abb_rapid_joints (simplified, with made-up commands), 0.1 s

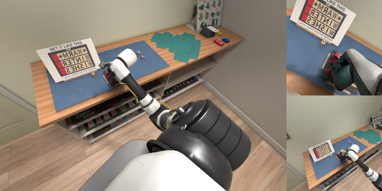R joints 20 20 115 18 -89 27, 518 -296 51, 5 20 -98, 97 -25 0, 0, tips 21 44 80, 17 48 124, 6 43 75, -10 40 66, -22 39 60. Torso joints 267. Base. Head -47 52. Camera 90 -59 567, 34 -45 -83, -73 -68 7
MoveAbsJ [19.5,19.9,115.4,18.3,-89.4,27.2], v10, fine, tool0;
g_MoveTo 0.0;
Set_thumb [21.1,44.3,80.2];
Set_index [17.2,47.5,124.4];
Set_middle [6.4,43.5,74.7];
Set_ring [-9.8,40.3,66.4];
Set_little [-22.2,38.6,59.6];
Set_torso [266.5];
Set_base [0.0,0.0,0.0];
Set_head [-47.0,52.1];

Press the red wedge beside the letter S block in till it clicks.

MoveAbsJ [18.5,19.3,114.4,17.3,-87.3,26.8], v80, fine, tool0;
Set_thumb [21.4,44.5,79.9];
Set_index [17.2,48.5,124.4];
Set_middle [6.2,43.2,74.8];
Set_ring [-9.8,40.3,66.3];
Set_little [-22.2,38.6,59.5];
